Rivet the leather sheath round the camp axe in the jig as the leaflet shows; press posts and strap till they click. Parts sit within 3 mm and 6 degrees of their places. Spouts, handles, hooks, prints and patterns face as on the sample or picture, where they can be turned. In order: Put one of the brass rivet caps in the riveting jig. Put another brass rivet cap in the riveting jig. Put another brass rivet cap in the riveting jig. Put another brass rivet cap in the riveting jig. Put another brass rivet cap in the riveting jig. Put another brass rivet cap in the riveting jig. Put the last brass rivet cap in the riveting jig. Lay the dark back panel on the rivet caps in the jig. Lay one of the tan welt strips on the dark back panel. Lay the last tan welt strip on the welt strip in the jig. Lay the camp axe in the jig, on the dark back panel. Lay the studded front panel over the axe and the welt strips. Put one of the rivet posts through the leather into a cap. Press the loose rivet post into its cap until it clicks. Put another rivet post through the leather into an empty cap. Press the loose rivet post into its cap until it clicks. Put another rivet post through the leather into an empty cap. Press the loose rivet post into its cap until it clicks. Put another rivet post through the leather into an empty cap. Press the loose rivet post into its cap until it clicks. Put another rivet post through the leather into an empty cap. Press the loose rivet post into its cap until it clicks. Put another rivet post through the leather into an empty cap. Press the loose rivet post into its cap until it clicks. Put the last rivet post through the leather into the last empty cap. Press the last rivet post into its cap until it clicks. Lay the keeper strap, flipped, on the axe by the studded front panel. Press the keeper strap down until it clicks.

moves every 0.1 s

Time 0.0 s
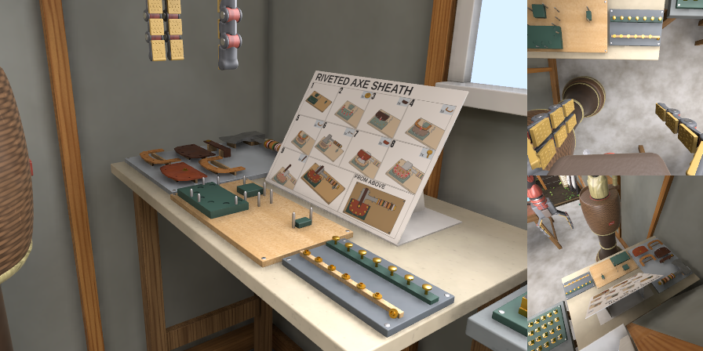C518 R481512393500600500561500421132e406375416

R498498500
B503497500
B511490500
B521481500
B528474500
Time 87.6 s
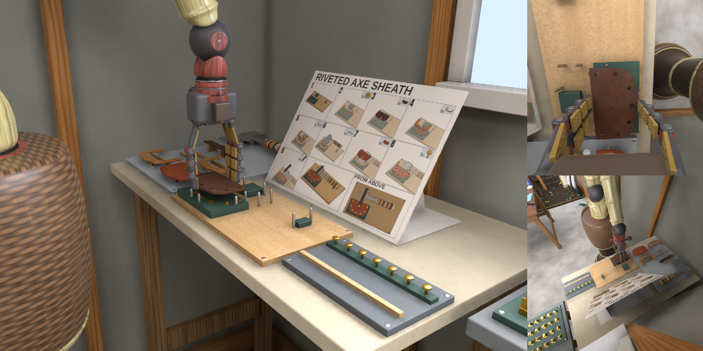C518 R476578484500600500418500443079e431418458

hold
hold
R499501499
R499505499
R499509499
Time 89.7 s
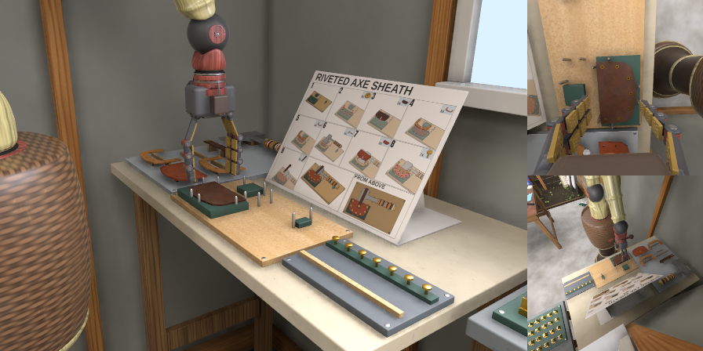C518 R475574489500600501417501444087e428416458

R491491546
R491496551
R491498552501500500460
R490499551501500500460
R490500551502500500465
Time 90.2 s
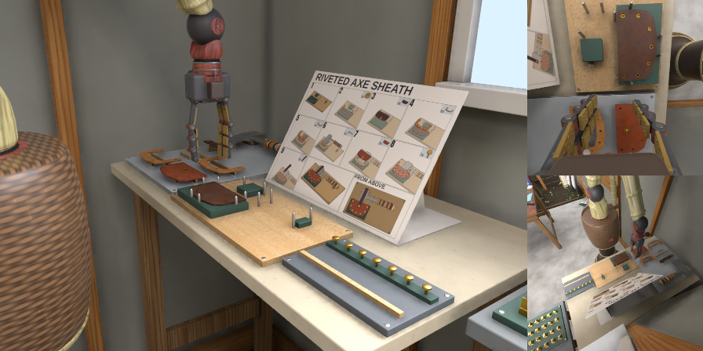C518 R471572513500600499417500444063e425419472

R491503549
R493509541501500500500
R494514531
R497515518
R499512507
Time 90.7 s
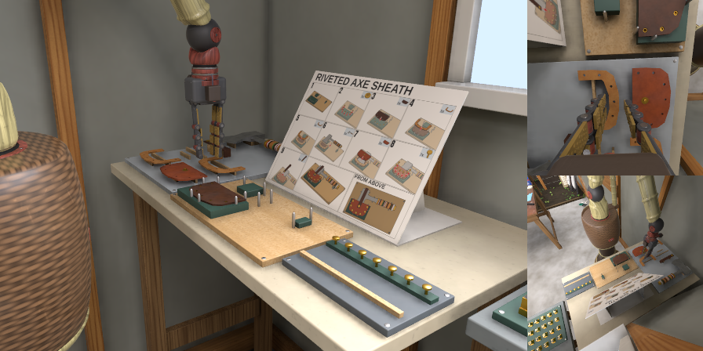C518 R467578536500600499417500444032e426427485

R499506500
hold
hold
hold
R501503500
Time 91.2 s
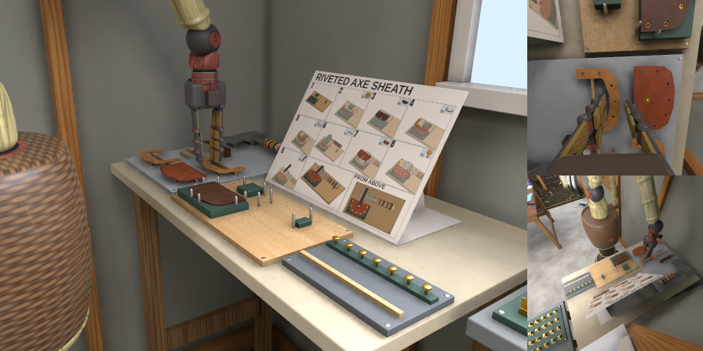C518 R466580536500600500418500443032e426428486

R502508500
R501508499
R500504498
R499503498501500500500
R499503498501500500482
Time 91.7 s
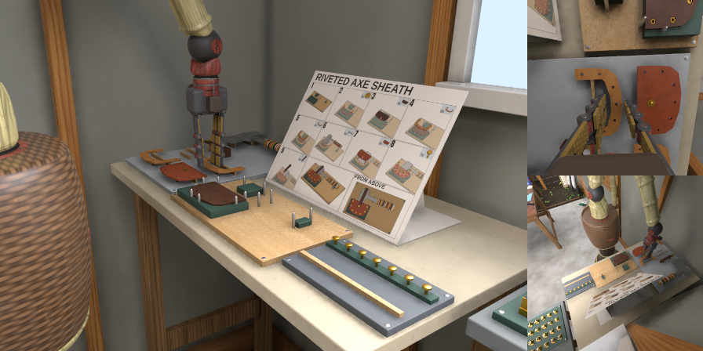C518 R467583537500600500418500443032e428430487

R500502498
R500500499
Re506502506
hold
R500498499
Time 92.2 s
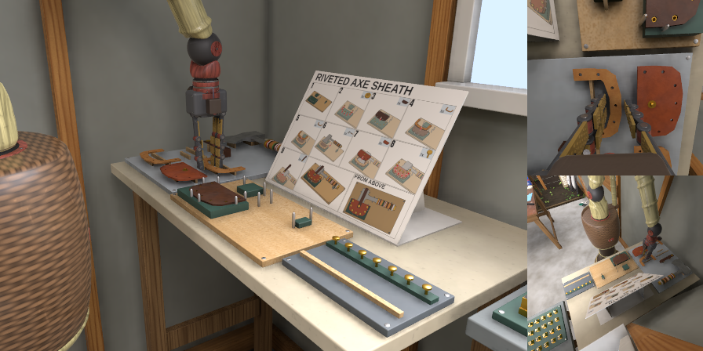C518 R467585537500600501417501444032e428431488

hold
hold
hold
R500493499
R500486498
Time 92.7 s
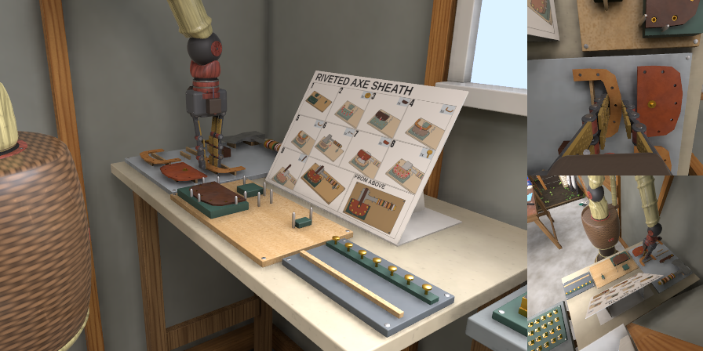C518 R467584537500600500417500443022e428430487

R500477492
R501472483
R501474468
R502481456
R503490449
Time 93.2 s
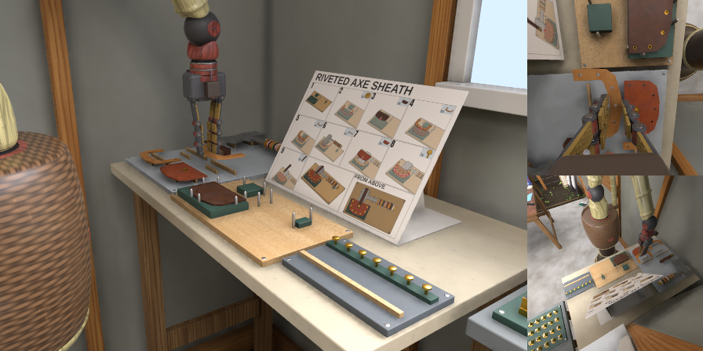C518 R467573525501600501417501444022e424420476

R503496447499501500500
R503499446
R502499446
R503499447
R503501448
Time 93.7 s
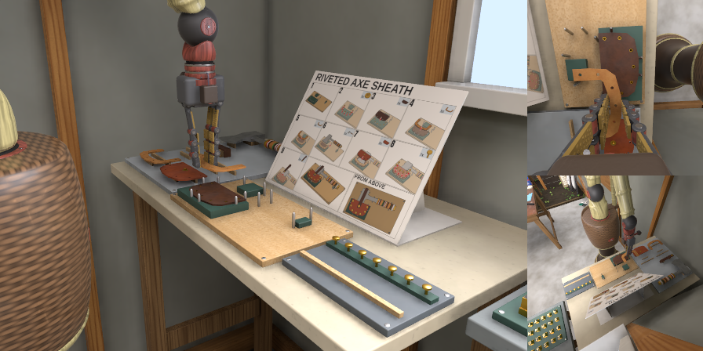C518 R469572500500600501417501444022e424415461

R502505454
R501508464
R501511477
R501511488
hold
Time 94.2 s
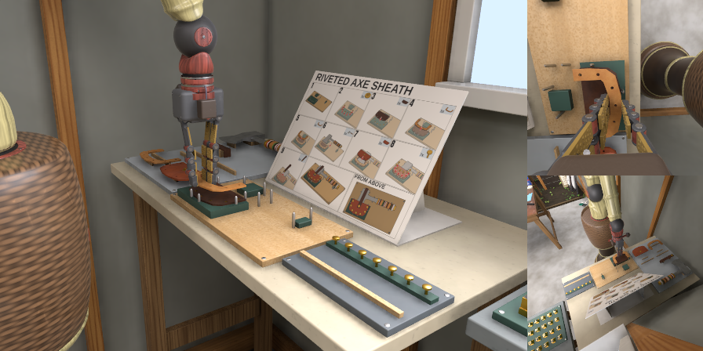C518 R470576481500600501417501444022e428416455

R499501499
hold
hold
R500501499
R500505499
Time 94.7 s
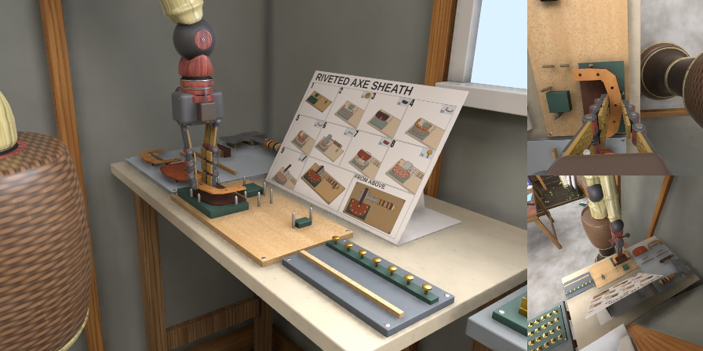C518 R470578480501600500417501444022e428416456

R499507499
R499508499
R499507499
R499505499500500500510
R499501499500500500508
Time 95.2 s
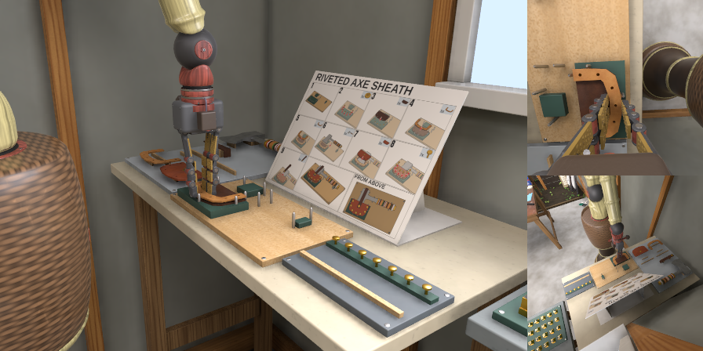C518 R470582480500600500417500444022e431419458

hold
hold
R500499499
hold
hold
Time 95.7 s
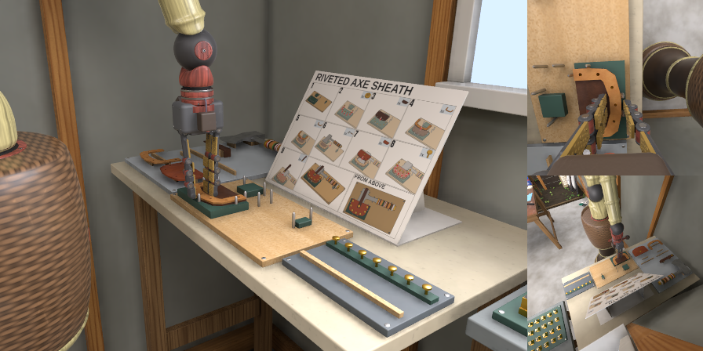C518 R470583480500600500417500444030e431419458

hold
R499493499
R499486500
R497480504
R492477509500500500503
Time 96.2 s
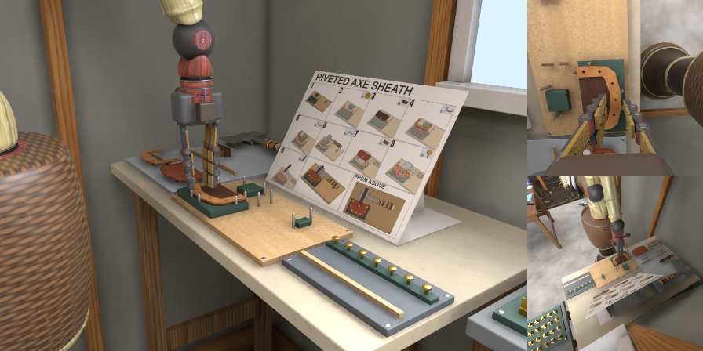C518 R469577482501600500417501444030e428416456

R486480521
R479487533
R474494541
R472497543500500501500
R471499543
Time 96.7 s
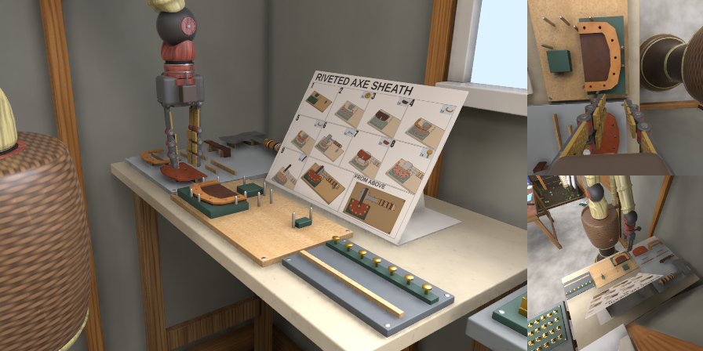C518 R457572501501600499417500444033e419413463

R471499544
R471498544
R471498543
R472499544
R472500544
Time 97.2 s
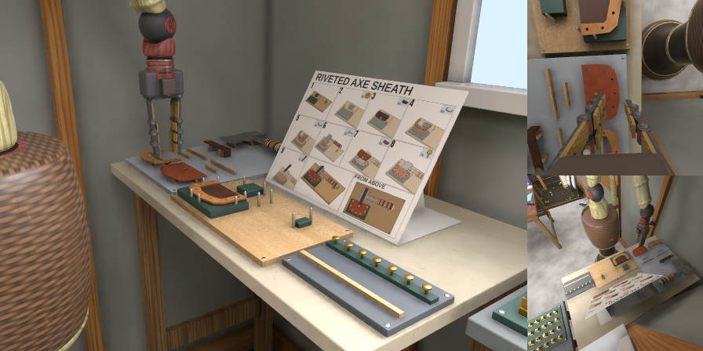C518 R441572525501600499417500444033e411415475

R472500544
R472499544
R472500543501499501500
R473503542
R477509535
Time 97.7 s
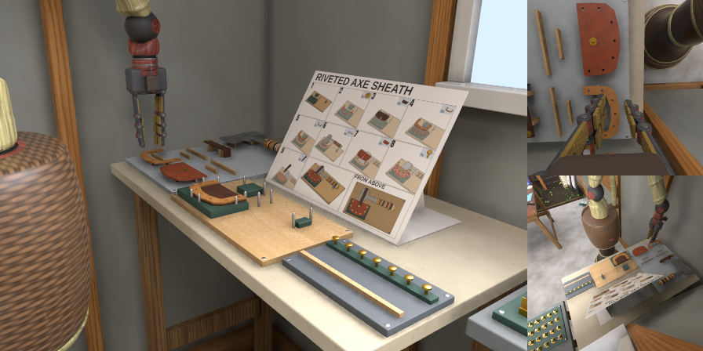C518 R428573547500600499417500444033e405420488

R482513527
R490514516
R496512506
R499507500
hold
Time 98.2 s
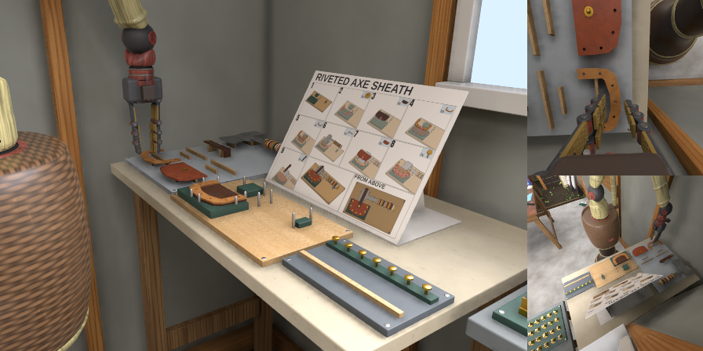C518 R423580555500600500417500444033e403426496

hold
hold
R500503499
R500508499
R500508498
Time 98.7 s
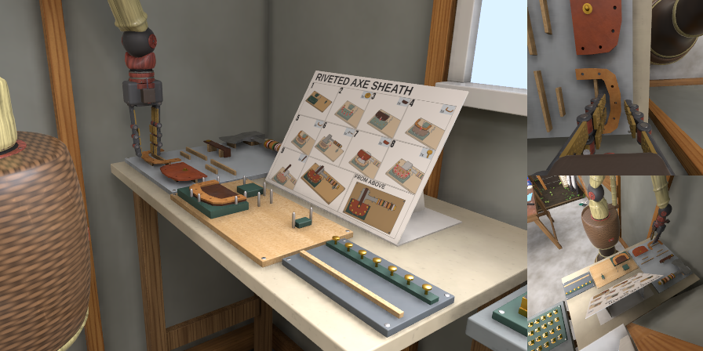C518 R423582555500600500417500444033e404428497

R500505499
R500503499
R500503498501500499482
hold
R499500499500500500500
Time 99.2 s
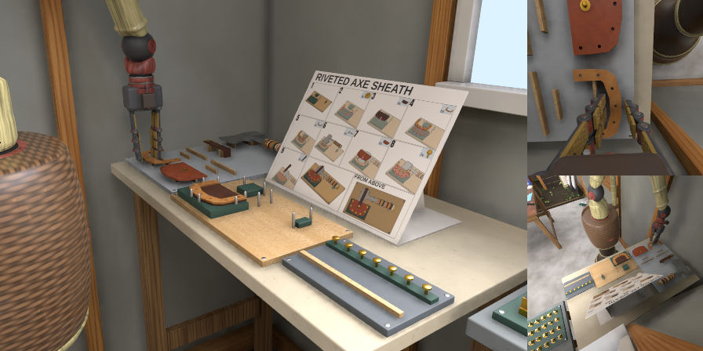C518 R423585555500600500417501444033e404429498

hold
R500499499
hold
hold
hold
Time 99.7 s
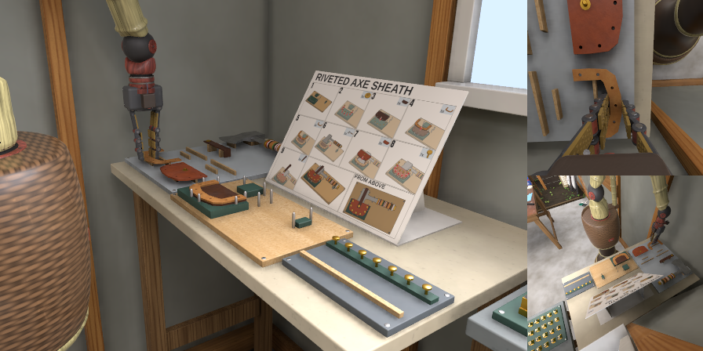C518 R423585555500600500417500444022e404430498

hold
R500491499
R501484497
R505474491
R510470481
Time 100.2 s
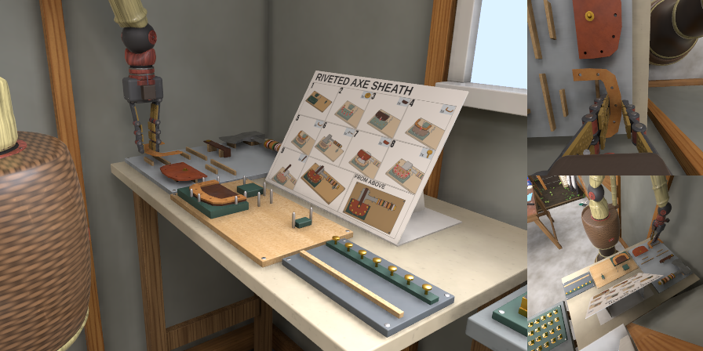C518 R424579554500600500417500444022e404426494

R519475468
R526484457
R530493452
R531497451
R530499451
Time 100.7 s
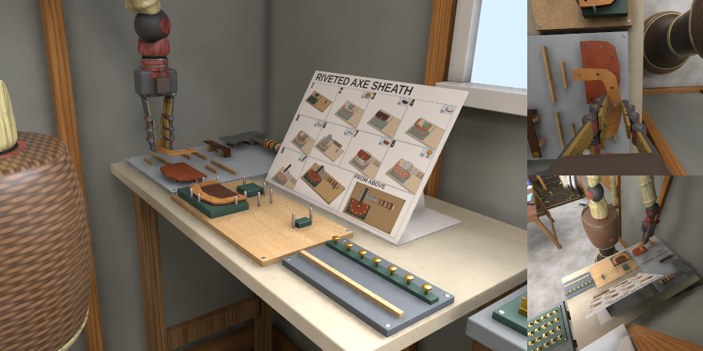C518 R439572530499600501417500444022e409417479

R530498451499501499500
R530499450
R530499450
R531499450
R531499450
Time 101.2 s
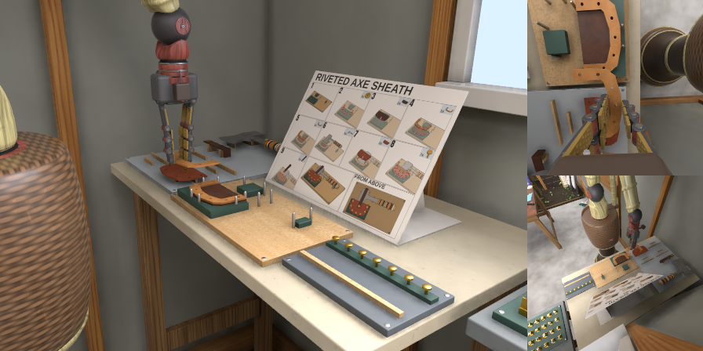C518 R455572504500600501417500444022e416414466

R531499451
R529501452
R526505457
R522508464
R515511476
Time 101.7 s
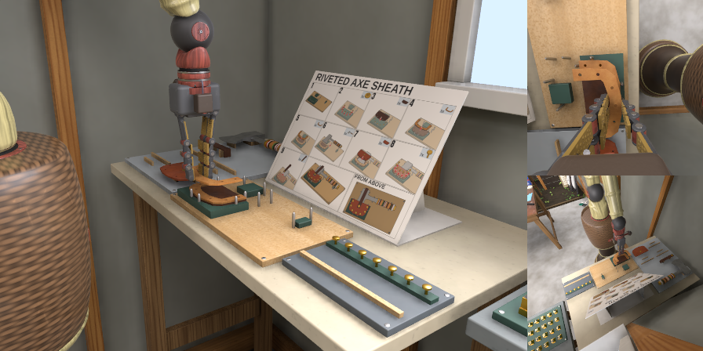C518 R468575482500600501417500445022e425414455

R508511488
R503507496
hold
hold
hold
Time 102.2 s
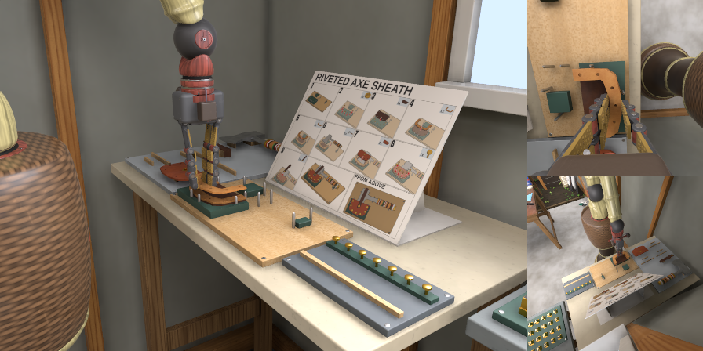C518 R470578480501600500417500444022e428416456

R499502498
R499505498500500501500
R499505499
R500504500
R499504499
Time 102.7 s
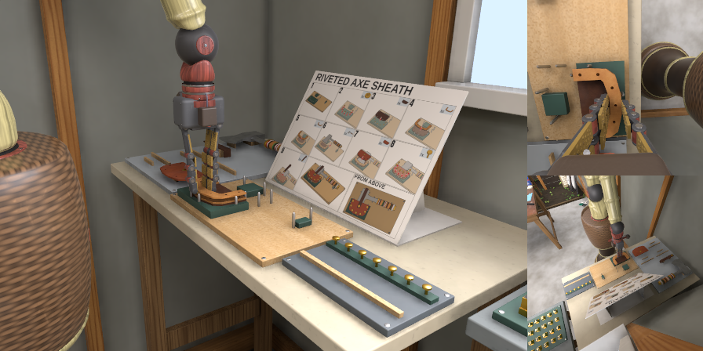C518 R470580480499600500417499444022e430418457

R499504499501500500510
R499502499500500500508
R500499499500500500500
hold
hold
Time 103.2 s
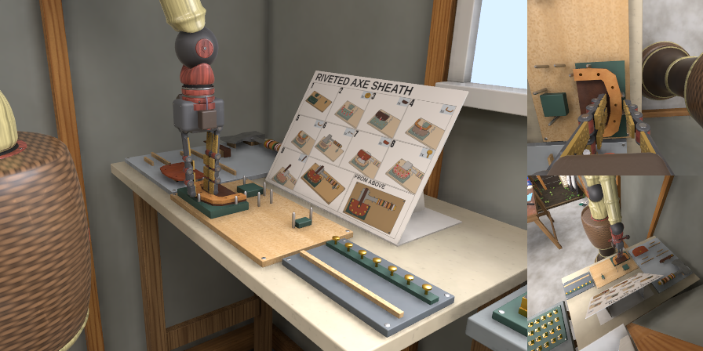C518 R470581480500600500417500444030e430419457

R499499499
hold
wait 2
R500492499
R500485500
R502480508
